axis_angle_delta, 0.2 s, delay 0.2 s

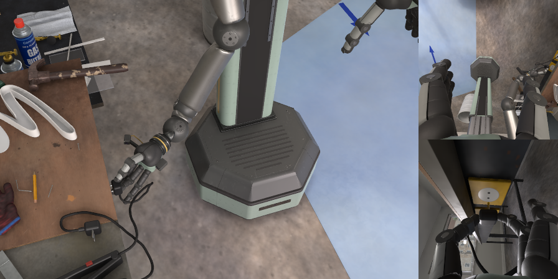R 388 -574 722, 56 -83 -1, -12 -7 -99, 29, tips 0 -24 143, 23 77 145, 0 23 146, -23 82 143. L 560 -22 1216, 0 0 -100, 0 -100 0, 126, tips 0 76 145, 23 -74 147, 0 -74 147, -23 -74 147. Camera 1165 -572 1834, -59 19 -78, 31 95 0

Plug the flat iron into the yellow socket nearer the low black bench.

right position: -0.1 -2.5 0.0; rotation: 0.33 -0.75 -0.57 0.5; gripper: 1.4; thumb: 0.0 4.2 -2.6; index: 0.0 -0.1 0.0; middle: 0.0 -5.8 -4.8; ring: 0.0 -0.5 0.2
left position: -0.1 -0.1 0.0; rotation: -0.46 -0.88 -0.15 0.1
